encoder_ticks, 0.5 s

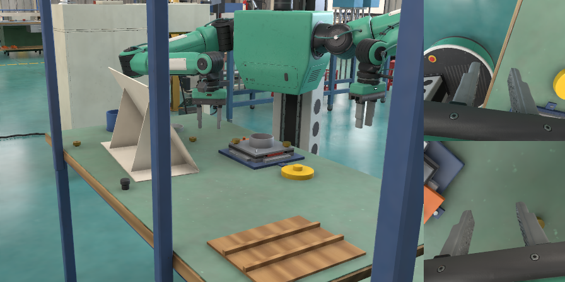R joints 75 27 -84 118 -102 95 58, 453 -46 861, 0 0 -100, 51 -86 0, 52. L joints 16 111 -28 136 98 -68 -71, 341 438 919, -1 -2 -100, 96 -29 0, 35. Torso joints 570. Base. Camera 1730 880 1262, -78 -56 -28, -58 81 1
2907,2360,1093,3385,887,3130,2709,52,2233,3308,1727,3590,3161,1273,1241,35,570,0,0,2048

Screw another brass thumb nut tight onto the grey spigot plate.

2912,2505,1060,3477,883,3086,2158,52,2233,3308,1727,3589,3161,1273,1240,35,570,0,0,2048
